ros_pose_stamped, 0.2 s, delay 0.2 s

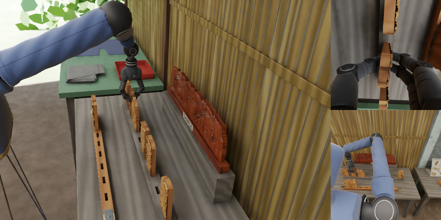R 752 191 160, -1 0 -100, -100 8 1, 14, tips 0 -20 175, 15 18 176, -15 15 178. Base. Camera 384 -1250 898, 32 82 -48, 94 -35 4
pose: {position: {x: 0.7517, y: 0.1914, z: 0.1597}, orientation: {x: 0.679, y: -0.734, z: -0.002, w: 0.003}}
gripper: {position: 0.0142}
thumb: {thumb_x: 0.0000, thumb_y: -0.0203, thumb_z: 0.1754}
index: {index_x: 0.0152, index_y: 0.0176, index_z: 0.1764}
middle: {middle_x: -0.0152, middle_y: 0.0153, middle_z: 0.1780}
base: {forward: 0.0000, left: 0.0000, turn_left: 0.000}

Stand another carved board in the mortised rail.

pose: {position: {x: 0.7307, y: 0.1914, z: 0.2027}, orientation: {x: 0.679, y: -0.735, z: -0.001, w: 0.002}}
gripper: {position: 0.0000}
thumb: {thumb_x: 0.0000, thumb_y: -0.0004, thumb_z: 0.1666}
index: {index_x: 0.0152, index_y: 0.0048, index_z: 0.1712}
middle: {middle_x: -0.0152, middle_y: -0.0051, middle_z: 0.1697}
